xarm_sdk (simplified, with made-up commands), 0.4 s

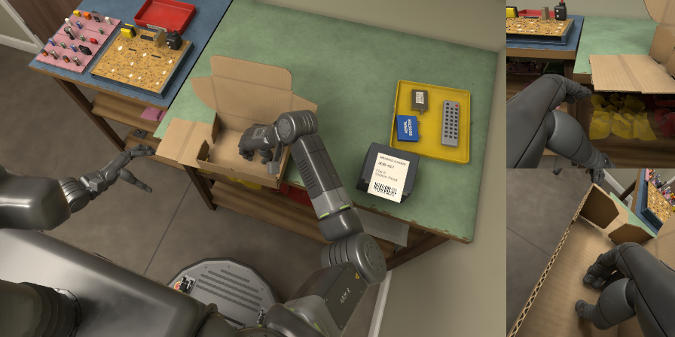R 464 -25 797, 1 0 -100, 1 100 0, 25, tips 16 25 124, 21 64 124, 4 66 125, -13 68 122, -28 70 109. L 344 263 756, 33 -60 -73, -94 -30 -18, 96, tips 15 13 123, 21 -102 126, 4 -106 125, -12 -107 122, -28 -104 102. Base. Camera 88 -228 1621, 37 22 -90, 36 -93 -7
right.set_servo_cartesian([463.6, -25.4, 796.7, -179.9, 0.3, 179.5])
right.set_gripper_position(218)
right.move_thumb(16.5, 25.3, 123.6)
right.move_index(21.0, 64.1, 124.2)
right.move_middle(3.9, 65.7, 124.6)
right.move_ring(-12.8, 67.7, 121.6)
right.move_little(-27.8, 69.6, 109.3)
left.set_servo_cartesian([343.5, 263.5, 756.0, -166.2, -41.4, -81.5])
left.set_gripper_position(850)
left.move_thumb(14.9, 12.5, 122.9)
left.move_index(21.1, -101.5, 125.6)
left.move_middle(4.2, -106.2, 125.5)
left.move_ring(-12.5, -106.5, 121.7)
left.move_little(-28.0, -104.0, 102.4)
base.move(0.0, 0.0, 0.0)

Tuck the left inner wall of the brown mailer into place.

right.set_servo_cartesian([461.3, -25.3, 784.1, -180.6, 0.0, 179.6])
right.set_gripper_position(75)
right.move_thumb(15.5, 34.9, 122.6)
right.move_index(21.0, 62.2, 124.3)
right.move_middle(3.9, 65.0, 124.5)
right.move_ring(-12.7, 68.0, 121.6)
right.move_little(-27.8, 69.1, 109.4)
left.set_servo_cartesian([344.7, 239.7, 793.5, -163.6, -40.5, -82.7])
left.move_thumb(14.8, 13.3, 123.1)
left.move_index(21.5, -106.8, 123.4)
left.move_middle(4.5, -106.3, 125.3)
left.move_ring(-12.4, -106.6, 121.6)
left.move_little(-28.1, -104.2, 102.5)
base.move(0.1, 0.0, 0.0)
